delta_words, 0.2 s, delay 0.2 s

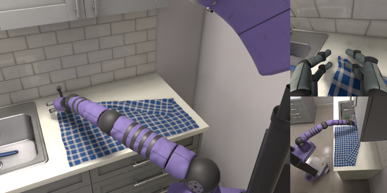R -470 896 1225, -57 52 63, 76 5 65, 35, tips 18 -25 146, 18 25 147, -18 25 147, -18 -25 147. Camera 1860, 0 57 82, 100 0 0

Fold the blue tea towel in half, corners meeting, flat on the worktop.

R right 1 down 3 away 2 tipaway 0 close 3t500501501i500499500m500499500r500501500
